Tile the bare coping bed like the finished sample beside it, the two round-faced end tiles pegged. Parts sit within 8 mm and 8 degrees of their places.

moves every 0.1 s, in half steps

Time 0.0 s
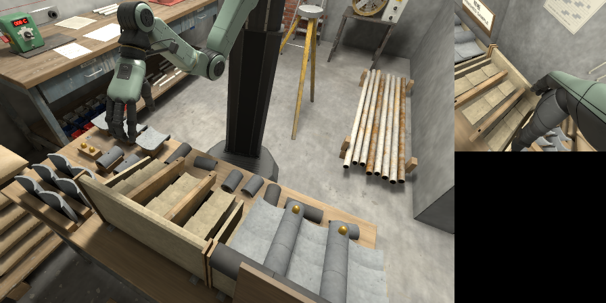C546 R442609384500600500477500403115t519487648i527625649m505626650r484626645e487605466

hold
hold
Ri501500500m501500500r500488501
Ri502500500m502500500r500451492
Ri503500500m502500500r502431465
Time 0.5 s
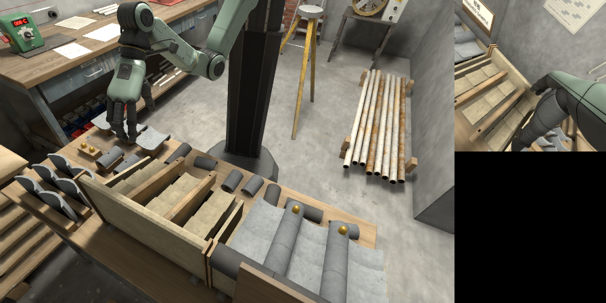C546 R442609384500600500477500403115t519487648i529625649m507626650r483589642e487605466

Rm502500500r503443438
Rr504475447
hold
Rr500500492
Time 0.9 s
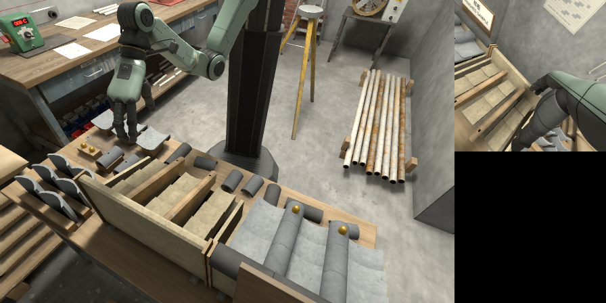C546 R442609384500600500477500403115t519487647i530625649m508626650r487548581e487605466

hold
R495504506
R487512517
R473524534498502501500
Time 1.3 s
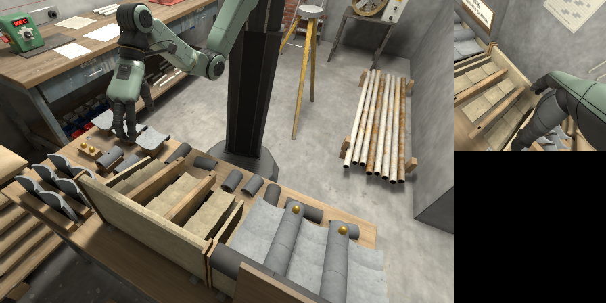C546 R440611387500600500477500403115t519487647i530625649m508626650r487548580e487606467

R456538552498504501500
R446548564498506501500
R444550568497506500500
R445552570497506500500
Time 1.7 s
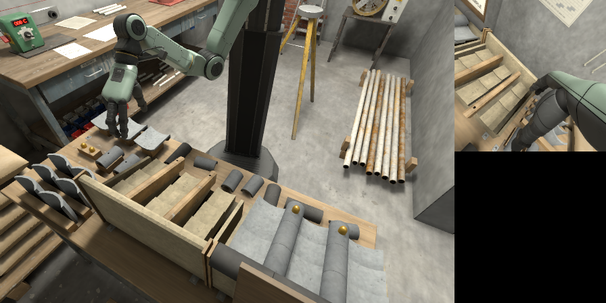C546 R428621401500600498473498404115t519487647i530625649m508626650r487548580e486611478

R443552571498506501500
R443552571498506501500
R442552570498506501500
R442554570500506500500
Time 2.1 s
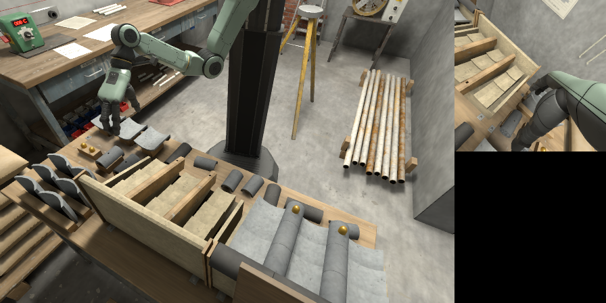C546 R415633416499600496468496405115t519487647i530625649m508626650r487548580e485615488

R443552571500506503500
R443552571500506503500
R443552571498508501500
R442550570498508501500
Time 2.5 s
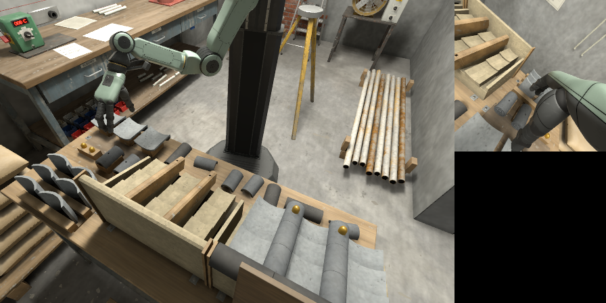C546 R402644432499600495463495407115t519487647i530625649m508626650r487548580e484617497

R442552570498506501500
R442552570498506501500
R442552570500506503500
R442552570500506503500
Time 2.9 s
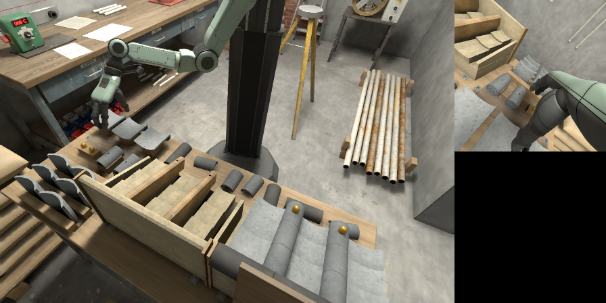C546 R389656447498600494460494409115t519487647i530625649m508626650r487548580e480616503

R444552568500506503500
R444552568500506503500
R442552567498506501500
R444552568498506501500
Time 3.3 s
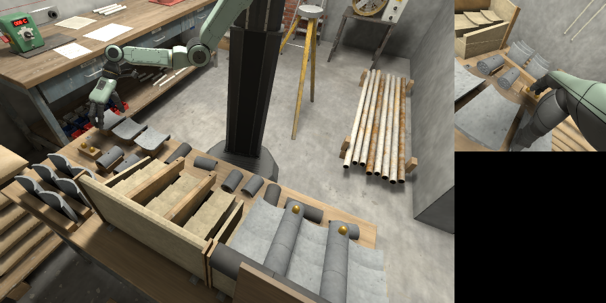C546 R376668462497600493456492411115t519487647i530625649m508626650r487548580e473613508

R445548567500506503500
R456540555500506503500
R470528537
R483516520
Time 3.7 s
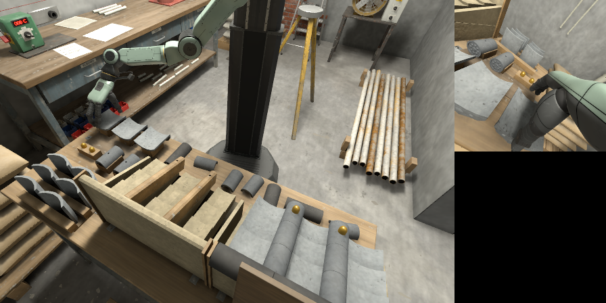C546 R368676473496600492453491412115t519487647i530625649m508626650r487548580e464606513

hold
hold
hold
R500500500
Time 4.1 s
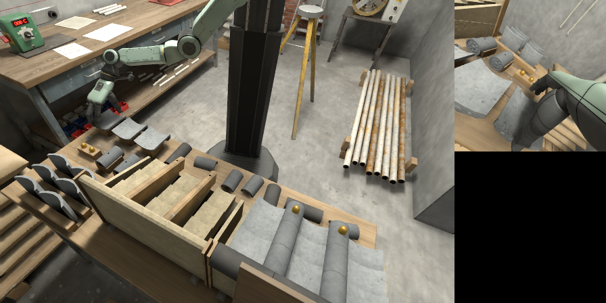C546 R367676473496600492453491412115t519487647i530625649m508626650r487548580e463606513

R500508500
R501518502
R501526502
R500528500
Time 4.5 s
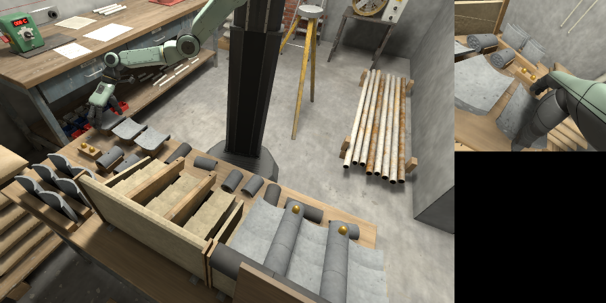C546 R367681474496600492453491412115t519487647i530625649m508626650r487548580e462605513

R502522499
R502512499
R500504500
hold
hold
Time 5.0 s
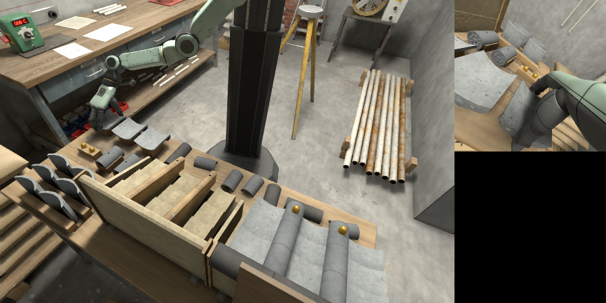C546 R367683473496600492453491412115t519487647i530625649m508626650r487548580e461604513

R500502500t500503501i500494501m500497500
R500504500t500505501i500493501m500495500
Ri500494500m500495500
Rt500502500i500501500m500495500
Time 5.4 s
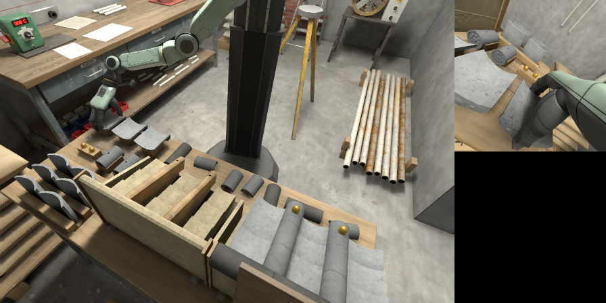C546 R367684473496600492453491412110t520491648i530619650m508621650r487548580e461604513

Rm500495500
Rm500495500
Rt500507501i500496500m500498500
Rt500517503i500492501m500494500r500501497
Rt500525504i500489502m500490501r500500496
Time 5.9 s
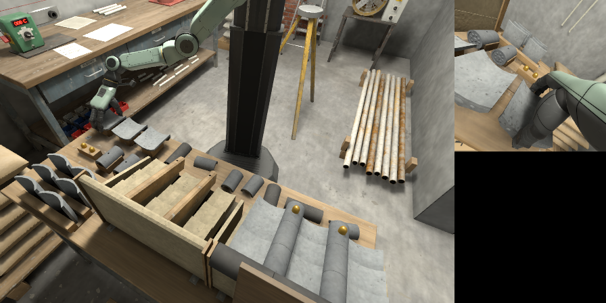C546 R367684474496600492453491412107t520493648i531619650m508618650r487548579e461604513

R500498500t500526503i499488502m500488500
R500490500i499487502m500486500r500500497
R502480499r500500497
R505458494498502501500r500500497
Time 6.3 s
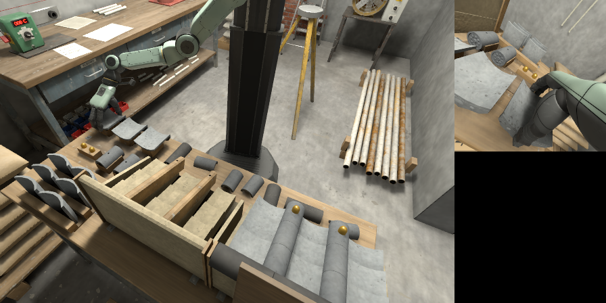C546 R367682474496600493453491412105t520494649i530619650m508618650r487549574e462605513

R513438488497500502500r500500497
R527432473495500504500r500501497
R539436459494500502500
R552444445494500502500r500501497
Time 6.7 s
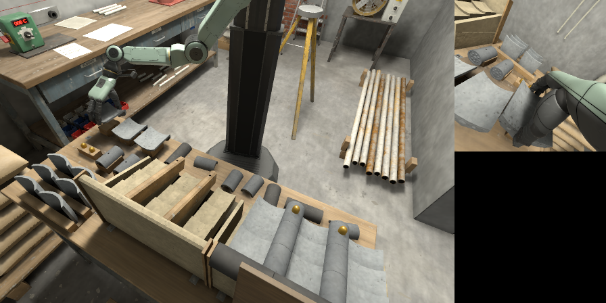C546 R373668468494599489453487413105t520494649i530619650m508618650r487549571e472612512

R560452436492500503500
R570464429492498503500
R573474427492500503500r499502499
R575484426492500503500
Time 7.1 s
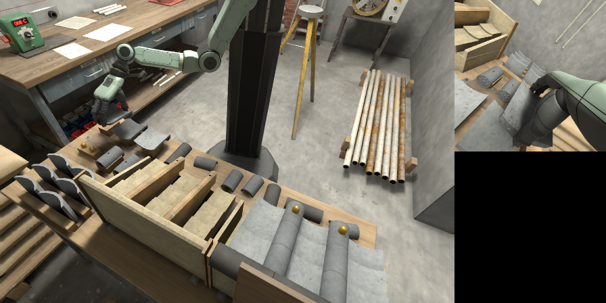C546 R387660453491598484453482414105t520494649i530619650m508618650r486550568e486620508

R576490425492498503500
R576496425492498503500
R576498427492500503500
R577500426492500503500
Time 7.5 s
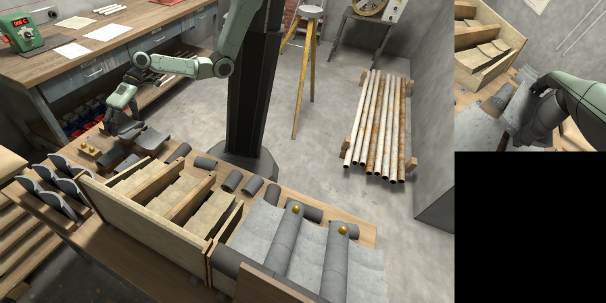C546 R404659436488597479454476414105t520494649i530618650m508618650r486552568e500625506

R577500426491500504500
R577500426490500503500
R577500426491500501500
R575500426492498503500
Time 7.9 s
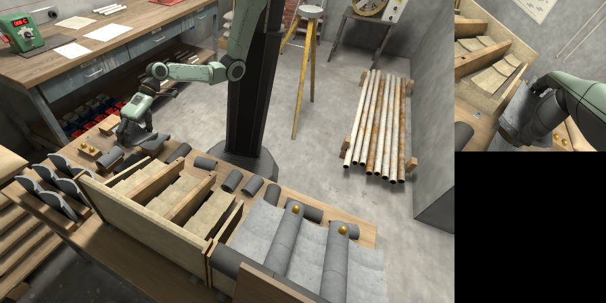C546 R421659419485595474454470416105t520494649i530618650m508618650r486552568e511628506

R575500426491498504500
R575500426491500504500
R574502429492500503500
R561500441492498503500
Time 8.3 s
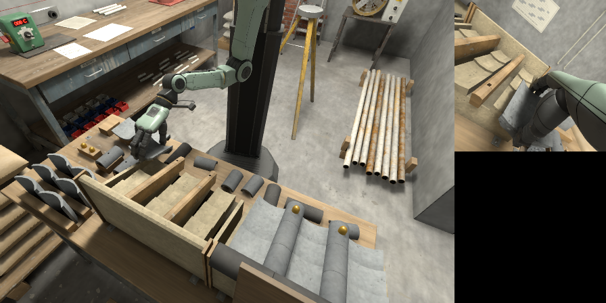C546 R437659402482593468456464418105t520494649i530618650m508618650r486552568e518629506

R542500459
R522500479496500501500
R507498492
hold
